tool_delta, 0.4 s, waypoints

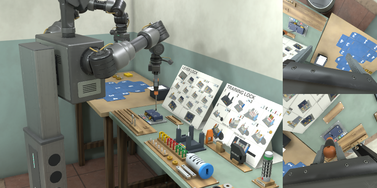R 85 594 1998, 0 100 0, -5 0 -100, 31. L -123 451 2215, 0 100 0, -62 0 78, 110. Base. Camera 1609, 0 31 95, 100 0 0

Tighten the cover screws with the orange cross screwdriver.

R516534493500500480492 L500500500 B500500500
